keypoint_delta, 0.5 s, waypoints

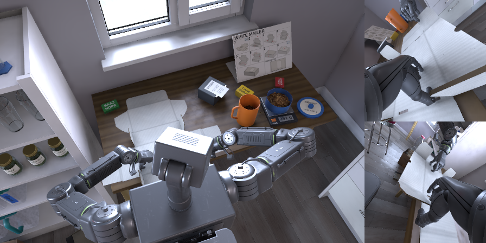R 64 1225 642, -12 99 0, -99 -12 -3, 29, tips 13 11 91, 13 68 91, 6 36 62, -9 33 55, -18 33 50. L -200 1261 624, -1 100 1, -89 0 -46, 29, tips 13 -11 91, 13 -68 91, 5 -36 62, -8 -34 56, -18 -33 50. Base. Camera 1261, -3 82 57, 100 3 0

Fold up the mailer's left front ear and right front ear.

R468471489489502498481494498t500500500i500500500m500500500r500500500l500500500 L500506500506501501498501497t501499500i499501502m500500501l500500500 B500500500
